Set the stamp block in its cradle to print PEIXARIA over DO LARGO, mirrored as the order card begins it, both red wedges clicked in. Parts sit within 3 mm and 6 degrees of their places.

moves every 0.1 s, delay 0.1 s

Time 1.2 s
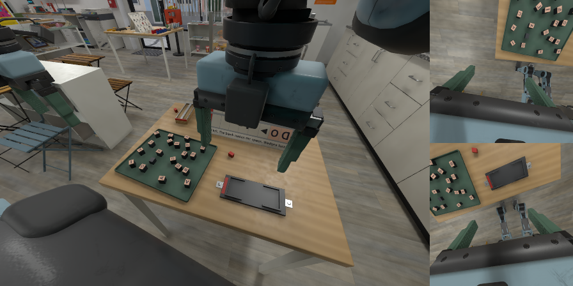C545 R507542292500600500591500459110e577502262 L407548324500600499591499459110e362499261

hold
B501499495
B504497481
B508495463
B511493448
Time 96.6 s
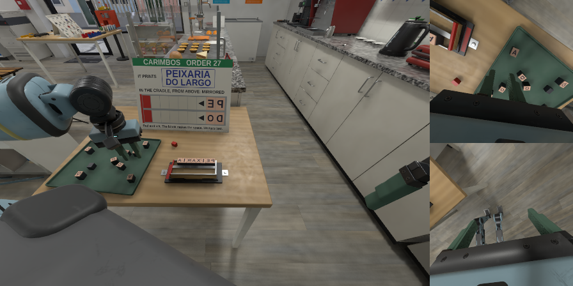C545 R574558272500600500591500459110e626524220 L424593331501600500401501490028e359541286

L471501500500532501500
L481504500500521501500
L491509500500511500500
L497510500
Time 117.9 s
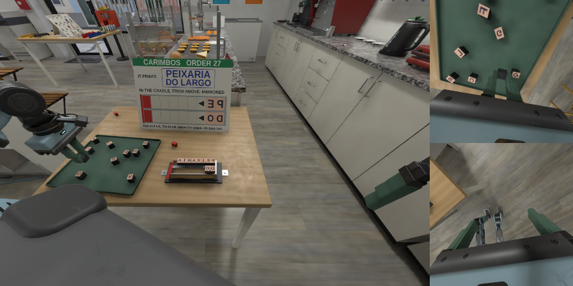C545 R574558272500600500591500459110e626524220 L385593331500600501498501400019e351550262

L533494497
L547499496
L559500496
L566500495499499500500
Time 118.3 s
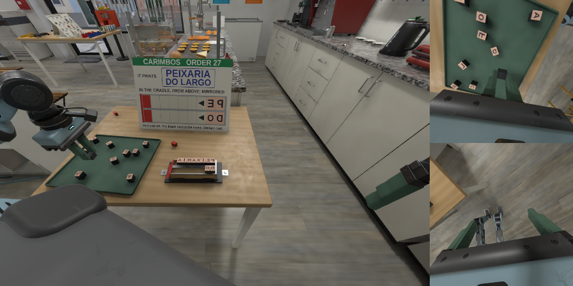C545 R574557272500600500591500459110e626524220 L401589329500600501498501400019e354546273

L569500494
L570500494
L571500494
L571500494
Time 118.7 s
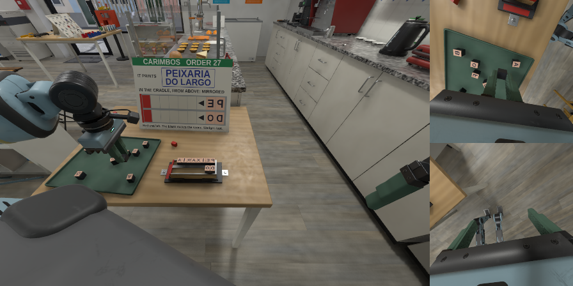C545 R574557272500600500591500459110e626524220 L427589327499600500499500400019e361540289

L571500494e548480553
L570500495e554484549
L569501495e560487544
L566500495e560487536
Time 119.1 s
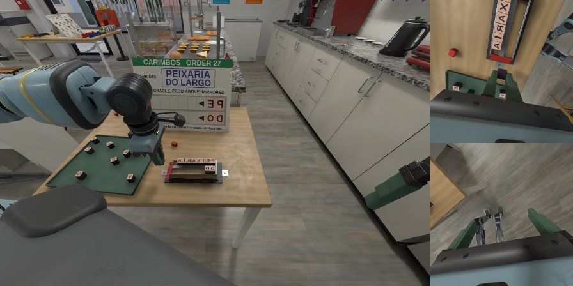C545 R574558273500600500591500459110e626524220 L460590325499600500499500400019e388530316

L557500496e552490526
L544501497e542496518
L528501498
L514505499
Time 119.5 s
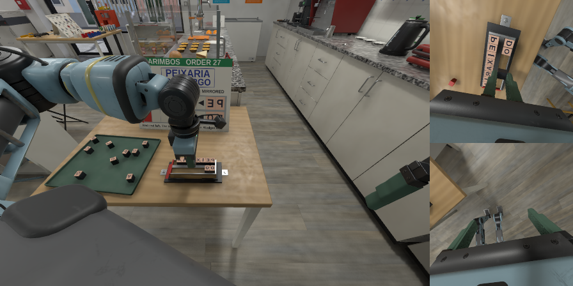C545 R574558272500600500591500459110e625524220 L480590323499600500499500400019e404527324

L505512500500500499500
L502514501
L500512500
L500508500
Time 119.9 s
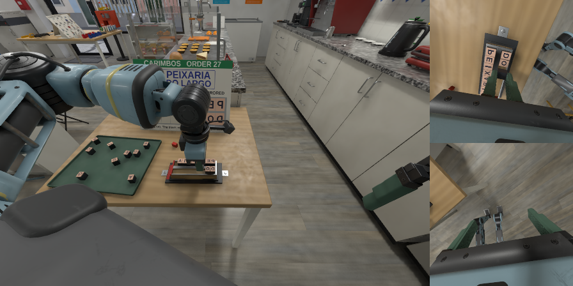C545 R574559273500600500591500459110e626524220 L485595323500600500499500400019e409530326

hold
L500501500
hold
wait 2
L500501500
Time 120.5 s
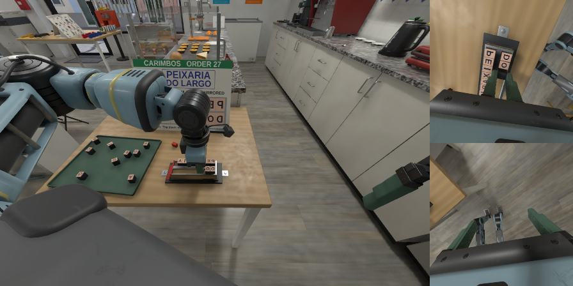C545 R574559273500600500591500459110e626524220 L484597323500600500499500400019e409530326

L501503500
L502505500
L502506500
L502506500
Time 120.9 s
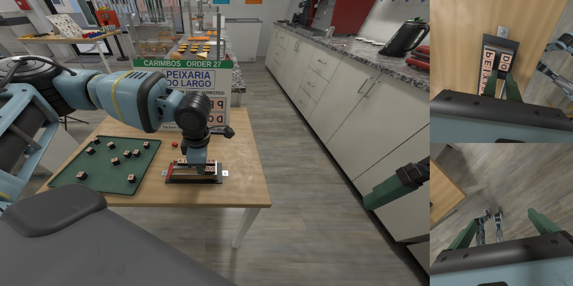C545 R574559273500600500591500459110e626524220 L485598323500600500499500400019e409531326

L501505500
L501504500
L501503500
hold
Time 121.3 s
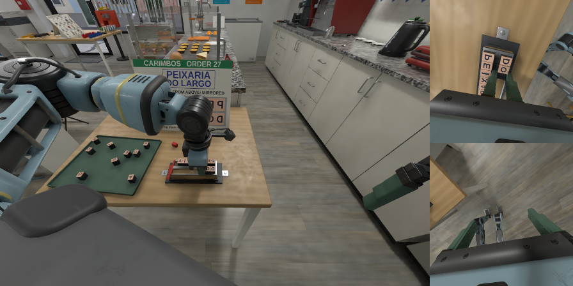C545 R574559273500600500591500459110e626524220 L486600323500600500499500400019e410531327

hold
L500501500500500500510
L500501500500500500503
L500500501
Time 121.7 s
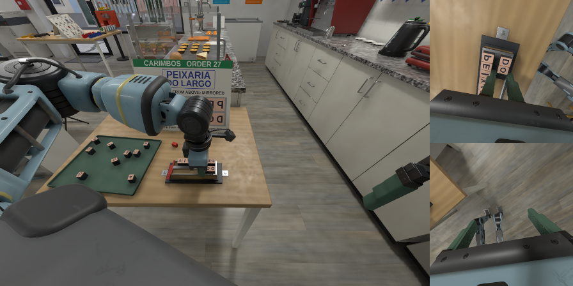C545 R574559273500600500591500459110e626524220 L486601323500600500499500400028e410532327

L500497502
L500492500
L500486500
L499483500
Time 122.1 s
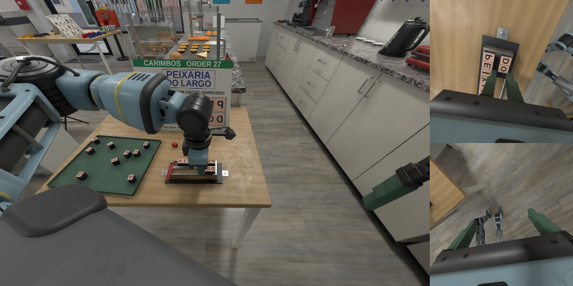C545 R574559273500600500591500459110e626524220 L486597323500600500499500400022e410530326

L496488501
L492494503500501500500
L481498507500504500500e480504494
L469499511500507500508e468506489
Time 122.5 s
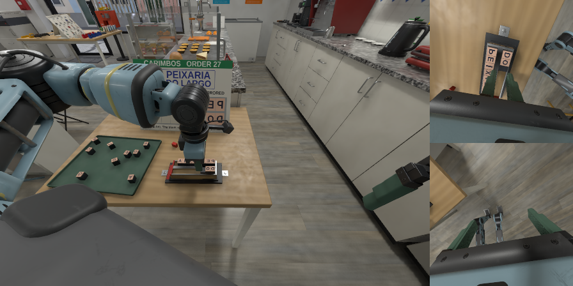C545 R574559273500600500591500459110e626524220 L481594324500600500497500400022e405529325

L454500516500510500500e456509482
L443500521500512500500e449509474
L437500523500513500500e447509468
L435500523500514501500e450512465
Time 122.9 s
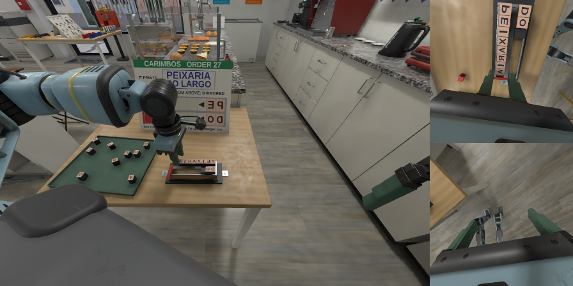C545 R574559273500600500591500459110e626524220 L462594331500600500483500402030e390531318

L435499524500514501500
L434501523500514501500
L435500524500514500500
L435500524500514501500
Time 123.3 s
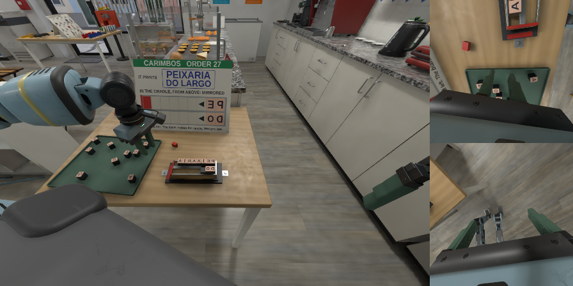C545 R574559273500600500591500459110e626524220 L431594342501600500461500408030e368537299

L435500524501514501500
L435499523501514501500
L438500522500514501500
L445500521500512501500
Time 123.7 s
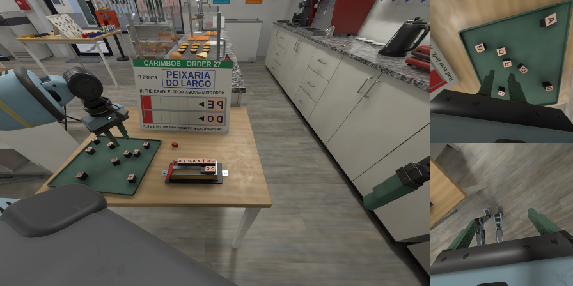C545 R574559273500600500591500459110e626524220 L406594351500600500445500416030e361540290

L457500517501509500500
L470501511501507500500
L484506506
L494510503500502501500
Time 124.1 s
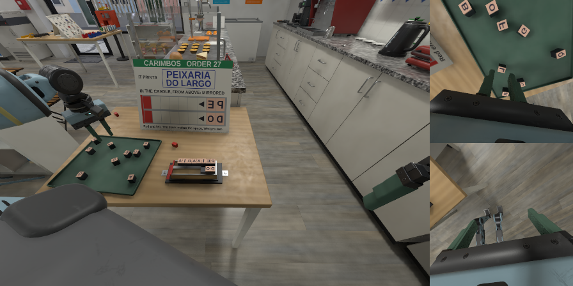C545 R574559273500600500591500459110e626524220 L389595357501600500435500424030e359542286

L499509502
L500506501
L501503500
L501501500
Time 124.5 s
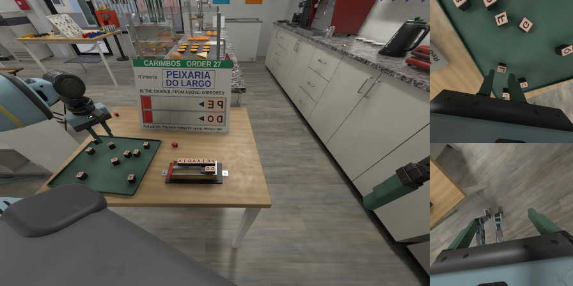C545 R574559273500600500591500459110e626524220 L389598357500600500434500425030e359542286

hold
hold
L500500500
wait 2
L500505500
L499511500
L499515500
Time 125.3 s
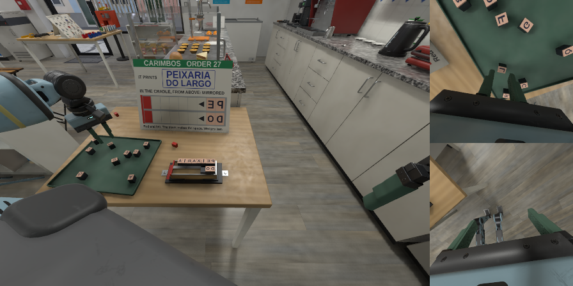C545 R574559273500600500591500459110e626524220 L389600357500600500434500425030e359542286

L500515500
L500512500
L500508500
L500504500
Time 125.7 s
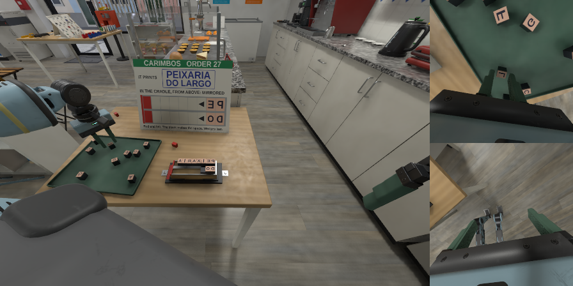C545 R574559273500600500591500459110e626524220 L389605357500600500434500425030e359542287

L500502500500500500483
hold
hold
hold
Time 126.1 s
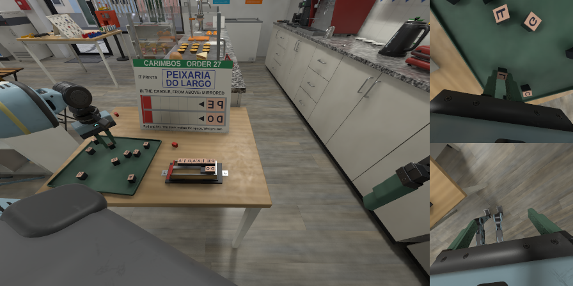C545 R574559273500600500591500459110e626524220 L389606357500600500434500425019e359543287

L500499500
L500497500500500500493
L500494500500500500504
L500486500
L500478500
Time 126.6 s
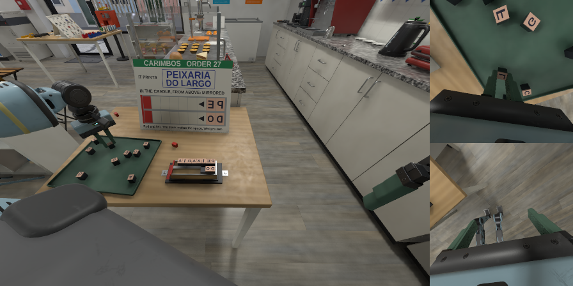C545 R574559273500600500591500459110e626524220 L389605357500600500434500425019e359542287

L501472500
L503471499
L509478496500498500500
L518486493500496500500
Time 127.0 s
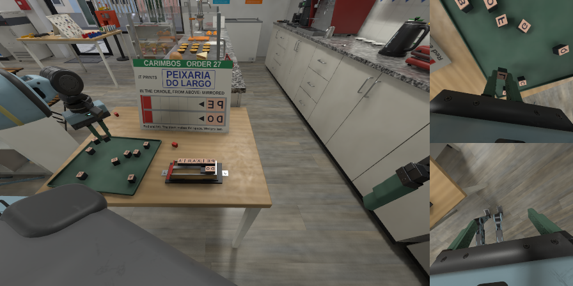C545 R574559273500600500591500459110e626524220 L390593357500600500435500424019e359542286

L533493488500492500500
L546498483500490500500
L555500479500488500500
Re501500500 L561500477500486499500e511494517
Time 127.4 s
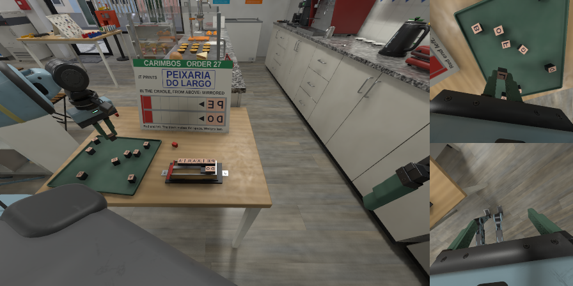C545 R574559273500600500591500459110e626524220 L402590352499600500442500418019e360540288

L564500476500486499500e514492523
L564501475499486499500e519492529
L565500476499485499500
L565501476499485499500
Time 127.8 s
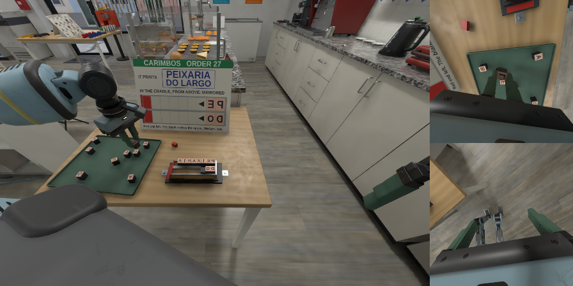C545 R574559273500600500591500459110e626524220 L429590342499600501460500408019e367537298

L564500476500485499500
L564500476500486499500e544488536
L562500476500486499500e548490534
L558501477499487499500e550492530
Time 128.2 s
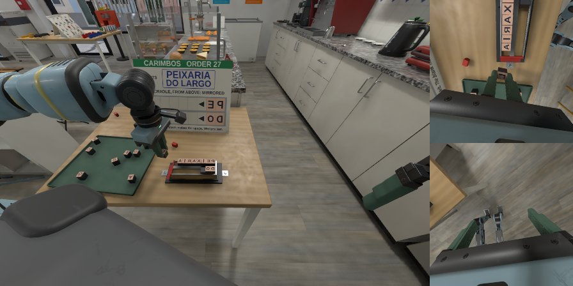C545 R574559273500600500591500459110e626524220 L460590331499600500483500401019e388531316

L549500482499489499500
L537500487500491500500
L522503492500494500500
L511506495
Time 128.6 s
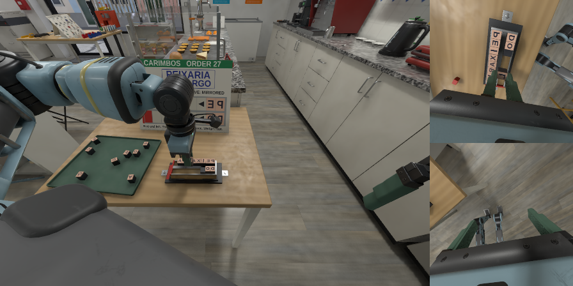C545 R574559273500600500591500459110e626524220 L479590324499600500498500400019e403527324

L503511499500499499500
L501514500
L500512500
L500507500
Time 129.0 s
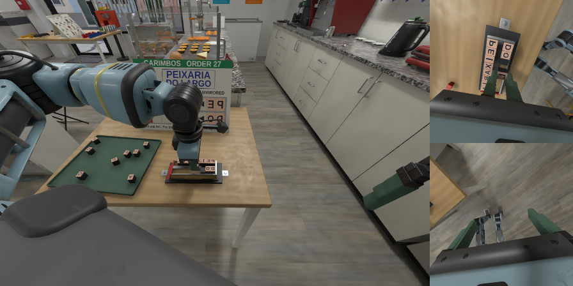C545 R574559273500600500591500459110e626524220 L480595323500600500500500400019e405529324

L500503500
hold
hold
hold
hold
